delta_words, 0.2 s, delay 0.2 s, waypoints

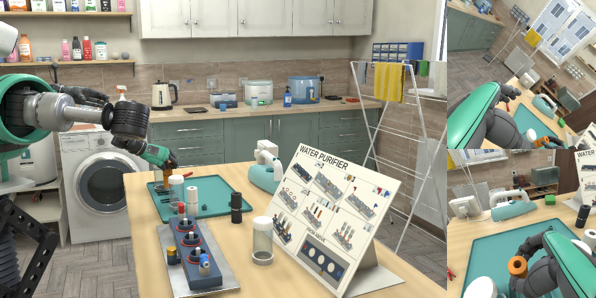R -222 435 1504, 16 73 66, 97 0 -24, 30, tips 15 23 124, 23 68 125, 6 68 125, -9 41 58, -21 40 52. L -530 205 1693, 79 27 -55, -55 -8 -83, 96, tips 15 12 123, 21 -106 124, 4 -106 125, -13 -107 122, -28 -104 102. Base. Camera 570, 0 24 97, 100 2 0

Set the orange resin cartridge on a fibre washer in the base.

R right 10 up 90 near 10 tipaway 0 close 16t501516496i499494498m500491497r499502498l500501499 L right 0 tipaway 0 B500500500
